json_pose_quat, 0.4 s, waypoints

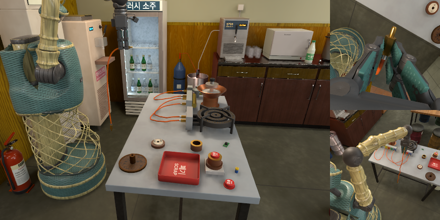R 595 -455 1259, 1 0 -100, 2 -100 0, 15. Camera 749 -1650 1448, 5 90 -43, 100 -5 0
{"arm": {"position": [0.595, -0.455, 1.259], "rotation": [0.000, -1.000, -0.012, -0.004], "gripper": 0.015}}

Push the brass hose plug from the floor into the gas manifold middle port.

{"arm": {"position": [0.609, -0.457, 1.319], "rotation": [0.001, -0.986, -0.165, -0.001], "gripper": 0.000}}
